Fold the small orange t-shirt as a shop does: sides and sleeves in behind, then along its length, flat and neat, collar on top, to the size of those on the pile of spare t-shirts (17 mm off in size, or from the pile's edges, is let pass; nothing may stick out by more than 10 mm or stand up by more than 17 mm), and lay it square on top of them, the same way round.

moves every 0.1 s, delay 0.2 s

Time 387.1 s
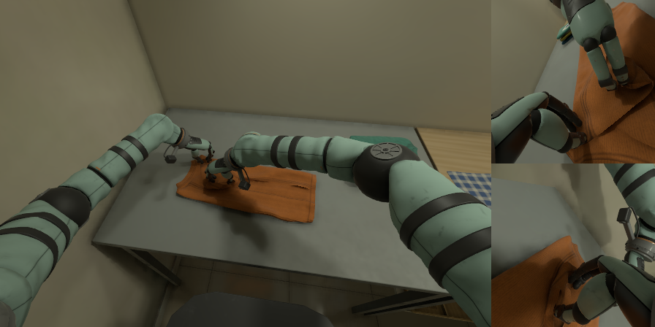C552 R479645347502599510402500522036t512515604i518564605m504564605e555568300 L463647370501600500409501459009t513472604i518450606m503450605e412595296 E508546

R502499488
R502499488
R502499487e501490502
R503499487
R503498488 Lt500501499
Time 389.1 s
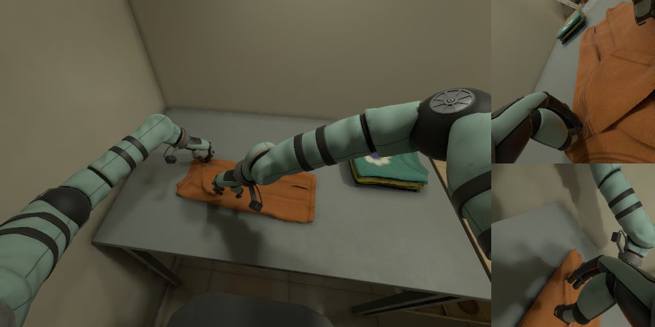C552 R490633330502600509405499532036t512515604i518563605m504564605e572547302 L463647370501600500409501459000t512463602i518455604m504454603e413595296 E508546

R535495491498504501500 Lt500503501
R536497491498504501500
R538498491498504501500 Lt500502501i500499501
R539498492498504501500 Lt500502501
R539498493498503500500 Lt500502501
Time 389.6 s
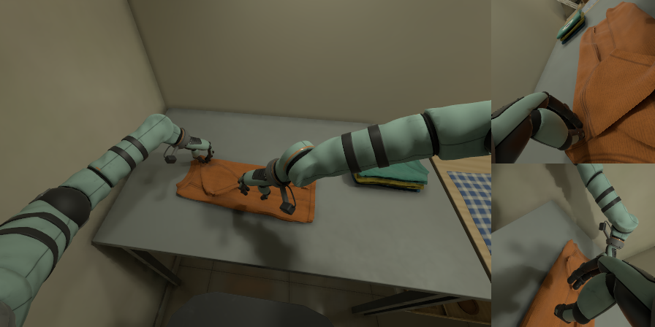C552 R509629325501600505409499542035t512516604i518563605m504563605e591545296 L463647370501600500409501459000t513467603i518455604m504453605e412595296 E508546

R539499493498503500500 L500499499
R537499493498504501500t500501500i500499500
R532499494498503500500
R527499496498502500500
R519499497
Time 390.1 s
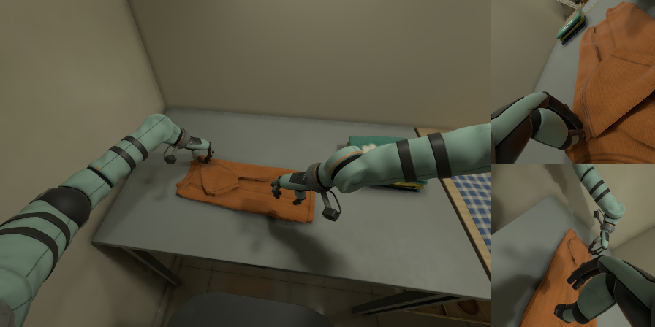C552 R530629322500600502412499548034t513516604i518562605m504563605e606541287 L463647370501600500409501459001t513467604i517455605m504453605e412595297 E508546

R512498498
R506498498
R501499498
R499499499500501500500
R499499499
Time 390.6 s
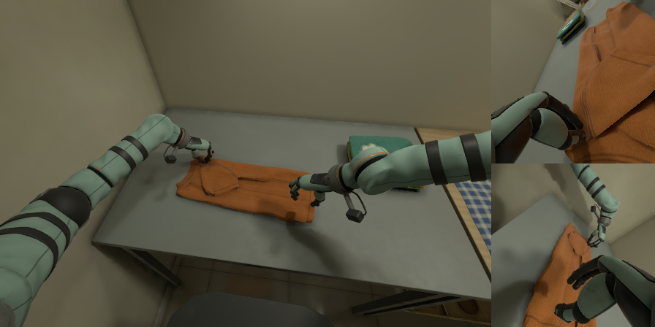C552 R538629321500600501413500549034t513516604i518562605m504563605e608538284 L463647370501600500409501459001t513467604i517455605m504453605e412595297 E508546

hold
hold
R496499499 L500498499500501500500t500502500i500498500
R490499500500499499500 L500496499t500504501i500496501m500497501
R484498501501499499500m500499500 L500493499500502500500t500505501i500494501m500496501
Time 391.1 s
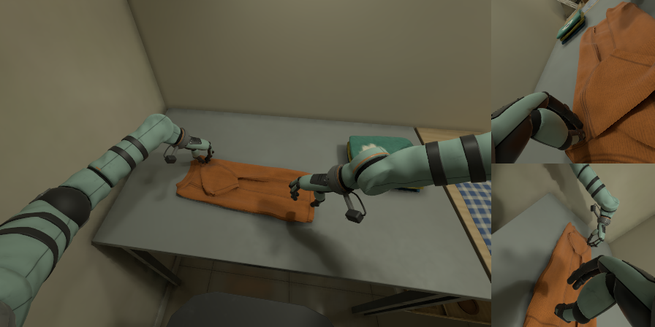C552 R537629321500600500413500550034t513516604i518562605m504563605e608539285 L463647370501600500409500459001t513467604i517455605m504453605e412595297 E508546

R479497501502499499500m499500500 L500491499
R473497501t500505500i500497500m500499500e484507513 L501490499500503501500t500504500i500496500m500496500
R470498502502498499500t500501500i500499500m499500500 L501489499500503501500t500502500i500499500m500499500
R469498503502498499500t500505500i500497500m500498500 L501491499500503500500t500504500i500497500m500496500
R469498503502499500500t500499500i500501500 L501493499500504500500t500502500i500498500m500498500
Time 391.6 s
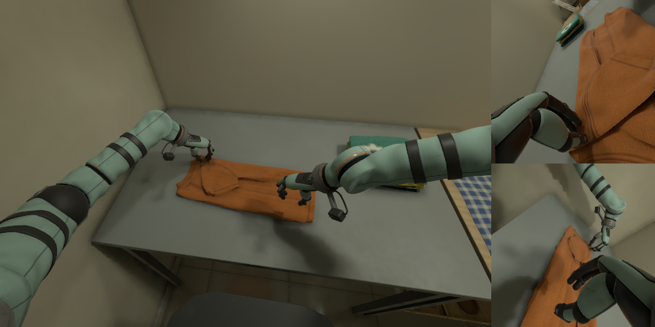C552 R526628322502600502412500548031t513518605i518561605m503562605e601542291 L463643370500600500407500463012t513473605i518448606m504448606e412593298 E508546

R469498503502499499500 L501494499501504500500t500504500i500496500m500496500
R469498503503498499500t500499500i500501500 L501495498501504500500t500501500i500498500m500499500
R470498504503498499500 L501496498500504500500t500504500i500496500m500496500
R470499504t500501500 L502496498500504500500t500502500i500499500m500499500
R470499505502499500500i500499500 L502496498500504500500t500504500i500496500m500496500
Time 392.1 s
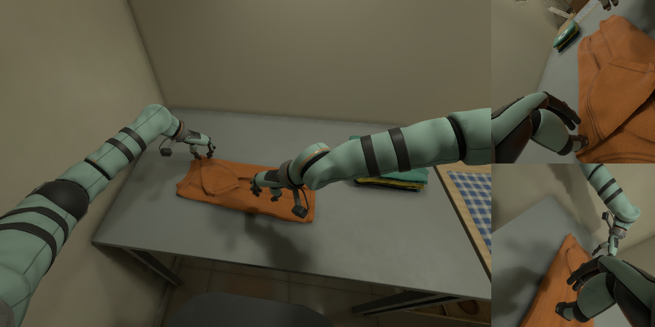C552 R509628325504600506411501545030t513518605i518561605m503560605e588546298 L463641370500600500405500469019t512476605i518445606m503445606e412592299 E508546

R470498505503498499500 L502496498500504500500t500501500i500499500m500499500
R470498505503498499500 L503497498500505500500t500504500i500496500m500496500
R469499505502498500500t500501500 L503497498500505500500t500501500i500499500m500499500
R468500506502497500500t500501500i500499500m500499500 L503497498500504500500t500505500i500496500m500496500
R468501507502497500500t500500499e465501504 L503497498500504500500t500501500i500499500m500499500
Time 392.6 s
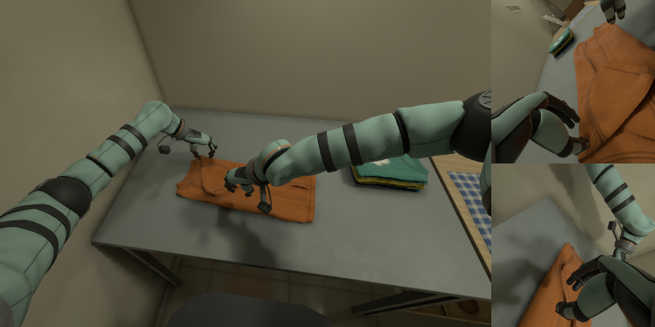C552 R492628328506599509409501542029t513519605i518560605m503560605e572548302 L465640370500600500403500478027t512480605i518441606m503441606e414591300 E508546

R467502507502498500500t500499500 L503497497500504500500t500505500i500495500m500495500
R467503507502498500500t500499500 L503496497500504500500t501501500i500499500m500499500
R469504507503497500500 L503497498500504500500t501505500i500495500m500495500
R471504507503497500500t500501500 L503498498500504500500t500501500i500499500m500499500
R473505506502498500500 L503498498500505501500t500505500i500495500m500495500
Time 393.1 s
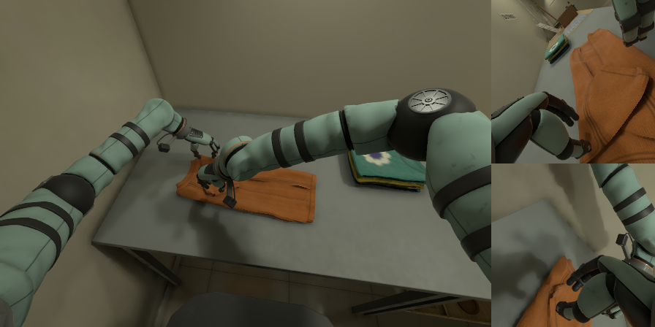C552 R474630333506599512407501538028t513519604i518559605m503559605e553550303 L466639369500600500401500485034t513484605i518437606m503437606e416590301 E508546

R476507506502498500500 L503498498500505501500t500502500i500499500m500499500
R480509505502498500500 L503499498500504500500t500504500i500496500m500496500
R484510504502498500500 L502500498500503500500t500502500i500499500m500499500
R489513503 L502502498500502500500t500503500i500497500m500497500
R493515502e491526492 L502503498500502500500
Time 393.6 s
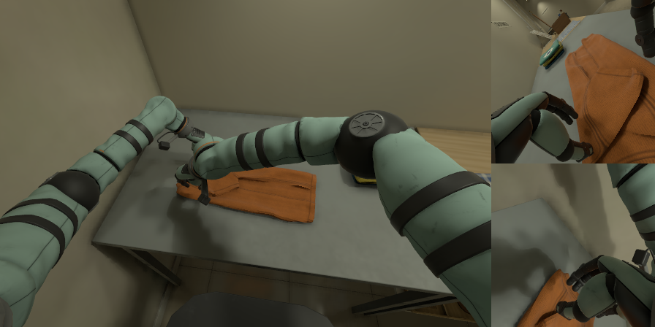C552 R460635337507599515406501534027t513520604i518559605m503559605e539558299 L467640369500600500400500493043t513488605i518433606m503433606e418590302 E508546

R496512501e495524493 L502503499t500502500
R499508500e497517495 L502501499
R500506500e499514496 L501503498
R501505499e499512497 L500504498
R501505498e499511497 L500504499
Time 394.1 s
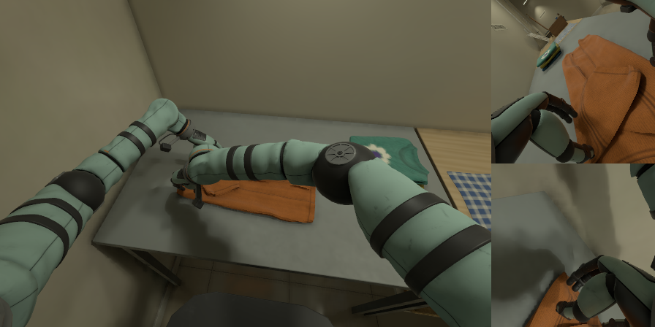C552 R456642338506599516406501533027t513520604i518559605m503559605e536568297 L468642369500600500400500496048t512491605i518431606m503430606e420590303 E508546

R501505498e499511496 L501504499
R501504498e499511496 L501504498
R501502499e499509497 L501503498
R501501499 L501501499
R502500498 L501500499
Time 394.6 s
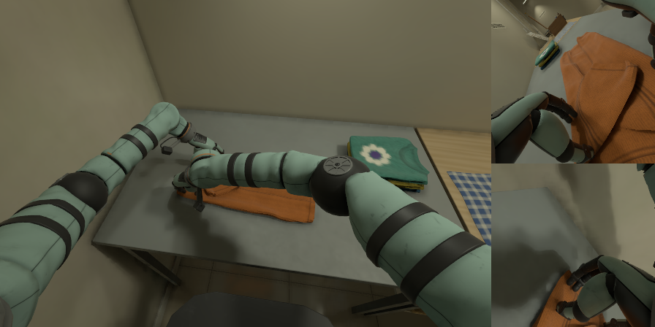C552 R456646338506599516406501533027t513520604i518559605m503559605e536573295 L468645369500600500400500496048t512491605i518431606m503430606e421591302 E508546

L501499499
R501499497 L501499500
R500499495 L501498501
R500499494 L501498502
R500498494 L501498503
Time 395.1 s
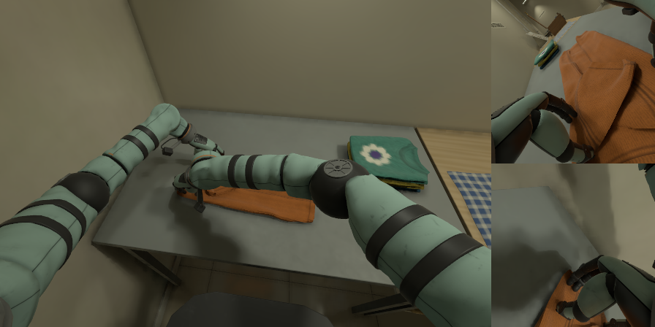C552 R456646338506599516406500533027t513520604i518559605m503559605e537573295 L468646369500600500400500496048t512491605i518431606m503430606e422591303 E508546

R500498493e501505499 L501498503
R499498493e502507498 L502498503
R499499494e501507498 L502498502
R500498495e501504499 L502498502
R501497496i500499500 L501497501
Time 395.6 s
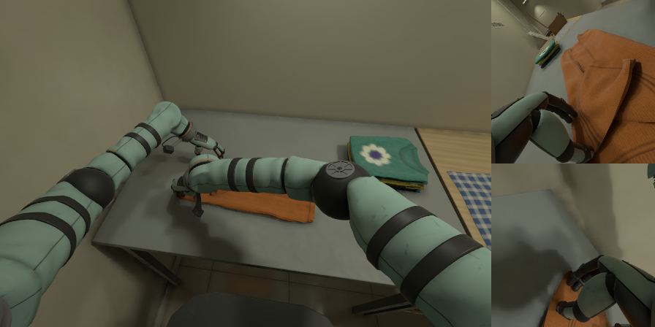C552 R455646335506598516406501533027t513520604i518559605m503559605e538575295 L468646371500600500400500496048t512491605i518431606m503430606e425590305 E508546

R501496496 L501495501
R501494496 L501493500
R501491497 L501491500
R501489497i500501500 L501490500
R502489497 L502488499
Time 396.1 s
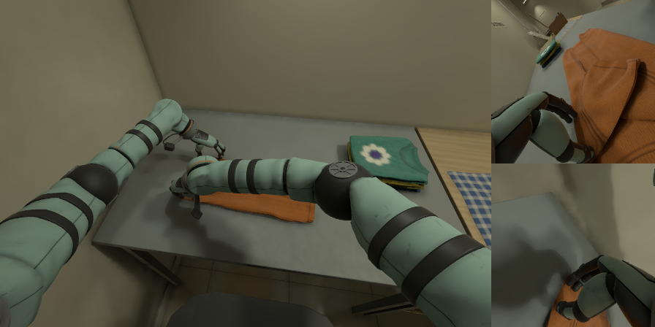C552 R455645334506598516406501533026t513520604i518558605m503559605e539574295 L468644373500600500400500496048t512491605i518431606m503430606e425589306 E508546

R503489497 L502488499
R507489497500501500500 L502489498
R512489496t500499500 L504490498500499500500t500499500m500501500
R518485494499501500500 L507488497500497500500
R525481493498502501500i500501500m500501500 L510484496500496500500i500501500
